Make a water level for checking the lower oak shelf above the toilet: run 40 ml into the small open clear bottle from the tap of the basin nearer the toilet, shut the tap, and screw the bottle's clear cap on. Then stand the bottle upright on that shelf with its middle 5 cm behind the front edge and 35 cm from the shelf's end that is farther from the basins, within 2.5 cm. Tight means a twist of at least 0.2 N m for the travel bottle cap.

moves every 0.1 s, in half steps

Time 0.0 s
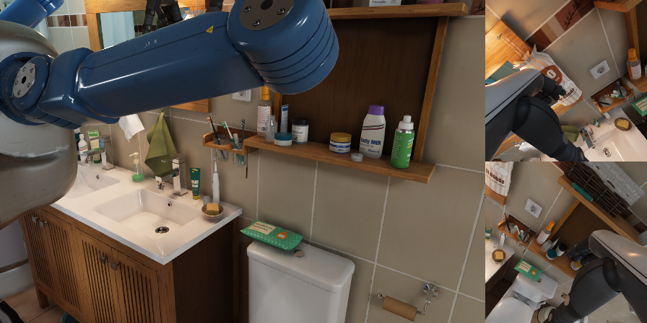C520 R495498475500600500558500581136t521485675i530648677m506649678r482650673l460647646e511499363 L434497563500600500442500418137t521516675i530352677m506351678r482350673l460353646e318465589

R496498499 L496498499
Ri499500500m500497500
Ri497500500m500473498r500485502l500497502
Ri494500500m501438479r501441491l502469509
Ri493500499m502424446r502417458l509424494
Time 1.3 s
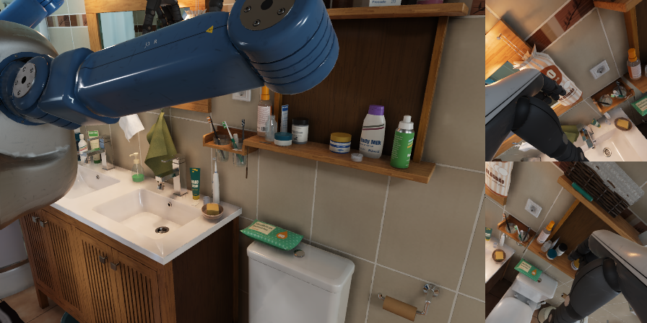C520 R495498475500600500558500581097t521484675i522643678m509562606r486557594l470555586e511499363 L434497563500600500442500418137t521516675i530352677m506351678r482354673l460354646e318465589

Li503500500m503500500r502583458l508576494
Lr504569425l510585454
Lr503531440l506550435
Li501500500
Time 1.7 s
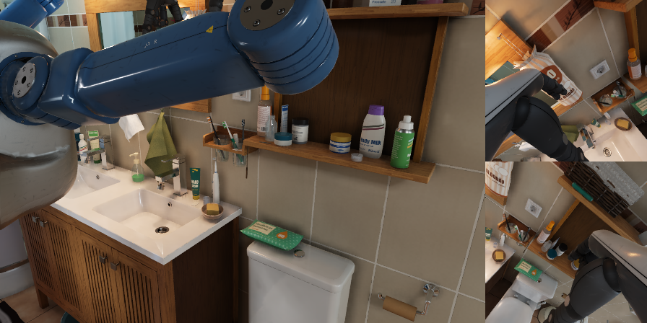C520 R495498475500600500558500581097t521484675i522643678m509562605r486557594l470555585e511499363 L434496563500600500442500418137t521516675i533352677m509351678r486444605l470446606e318465589

Ll501500483
Ri500501500 Li500502501r500499494l501500492
R499510506502504500500t500503501i500498500 L492510501499500496500t500496501i500507501m500504500r500499494
R508532515504508503500t500507501i500494500 L489528504495498491500t500493502i500510501m500507500
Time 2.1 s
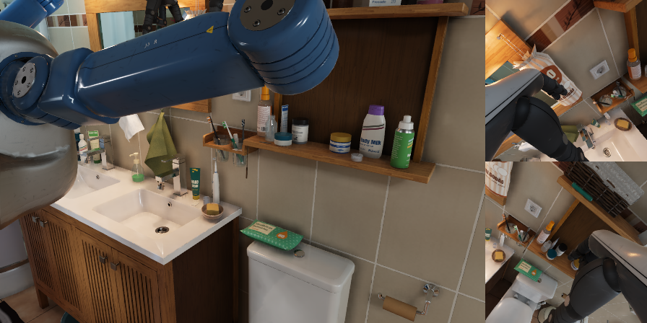C520 R496499476500600501559499581096t521485675i522643678m509562605r486557594l470555585e512499363 L434497563501600500442501418137t522515676i533355678m509352678r486443595l470445585e318466589

R515558529507512505500t500510501i500491500 L486550510494496487500t500491501i500510500m500510500
R522576538509518508500t500510501i500491500 L484568513491496482500t500490500i500509499m500510500
R525588543513522508500t500510500i500491500 L481578515489494480500t500490500i500510500m500511500
R527594545513522508500t500510500i500490500 L479584517488494478500t500490500i500510500m500511500e444570531
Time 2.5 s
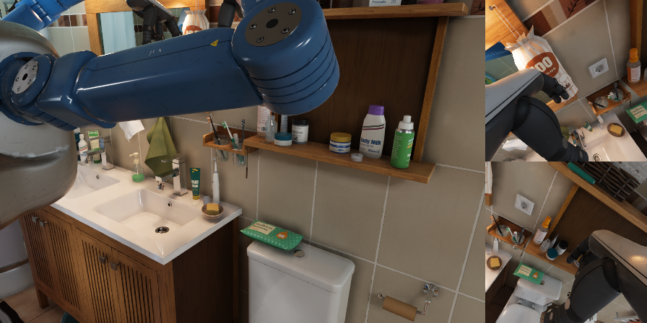C520 R500512482495600505567499574080t522496677i522632678m509562605r486557594l470555585e513506361 L432509564511599495444502417117t522503677i533368678m509363678r486443594l470445584e309477596

R527594543513522508500t500511500i500490500 L477588514488494476500t500490500i500510500m500511500e438574528
R527594543513522508500t499510500i499490500 L478588512488494476500t500489500i500510500m500510500e439580526
R527596543515522509500t499511500i499490500 L477590514488494478500t500489500i500511500m500510500e441586523
R529596543515524509500t500510500i500489500 L479590515488494478500t500490500i500511500m500510500e438586518
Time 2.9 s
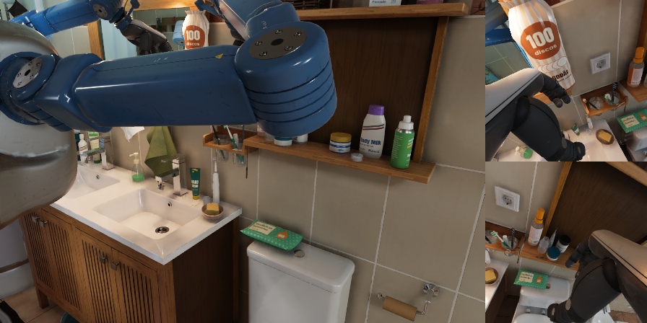C520 R507535494489598516579499561057t521511677i521617678m509562605r486557594l470555585e513513360 L429530568530594487449505414087t522489677i533383678m509379678r486443594l470445584e296493601

R529596543515524509500t500510500i500489500 L481590515488492476500t500490500i500505500m500511500e439586512
R529594545515524507500t500510500i500489500 L481590515488492476500t500492500i500503500m500505500e436584507
R525586545515528507500t500510500i500489500 L484592511488494476500t500497500m500504500
R521570546515532505500t500510500i500494500 L487592506488494476500t500498500
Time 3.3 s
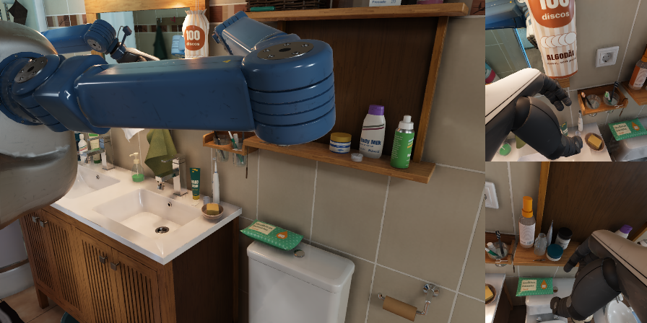C520 R514556504486595527589500546037t521524677i521603678m509562605r486557594l470555585e514516363 L427549571547586481455506411069t522479677i533389678m509388678r486443594l470445584e282511603

R513544543514536502500t500510500i500495500e521476546 L497592495488492474500t500495499i500504499m500504499r500499499l500500499
R506514536512538500500t500503499i500494499l500500499e521464556 L509588485488492474500t499499500i500501500m500501500r500499500l501500500
R501492531513540496500t501512497i501483496m500500497r500501497l500501497e520456560 L520584475488492474500
R497486530511538496500t500501500i499499500m500500501r499500500l501500500 L528580466488492476500l500500501
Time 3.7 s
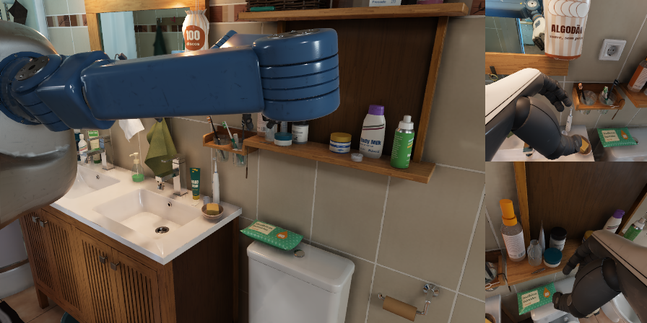C520 R517561513493592539598498521022t521534676i522594677m509562604r486557593l470556584e518510372 L430568568563575477460506409065t521477677i533391678m509390678r486443594l470445584e278530603

R495484530511538498500t500503500i500498500m500500501l501500500 L535574461488492476500
R495484530511538498500t501511498i501492498m500500497r500501497l500500498 L537574462488492474500e531598495
R495484532509538497500t500499501i500504501m500500501r500500501l500500501 L537576462488492474500
R495484532509538497500m500500502 L537576462488492476500
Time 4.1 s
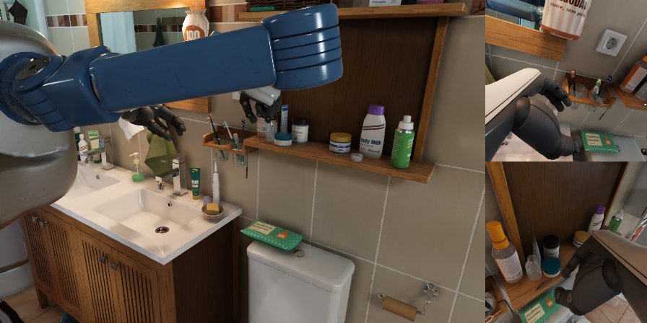C520 R517558519504588547600497496011t522542675i523588676m509562603r486557591l470556583e521501387 L438582561574562475465504407066t521478677i533390678m509390678r486442594l469445585e284550601

R495484532508538499500 L537576462488492476500e533614473
R495482532508538499500i499503500 L537574460488492474500e532612467
R495482532509536497500 L535570461490492476500e529606462
R495486532509534497500 L530564465491494478500e525598460
